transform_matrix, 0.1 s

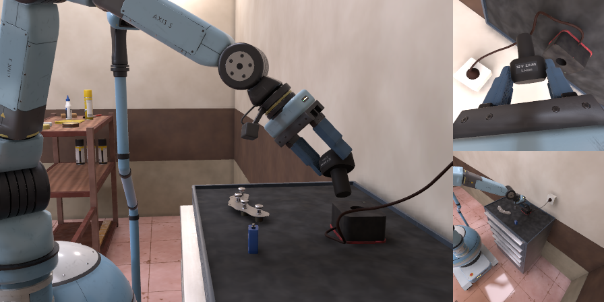R 498 657 165, 25 66 -71, -70 -38 -60, 53. Camera 1245 386 318, -98 11 -18, 11 99 0
matrix: 0.669 -0.700 0.250 0.498 -0.646 -0.381 0.661 0.657 -0.368 -0.603 -0.708 0.165; gripper: 0.053

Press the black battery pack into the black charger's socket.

matrix: 0.371 -0.894 0.251 0.472 -0.737 -0.120 0.665 0.678 -0.564 -0.432 -0.703 0.167; gripper: 0.043
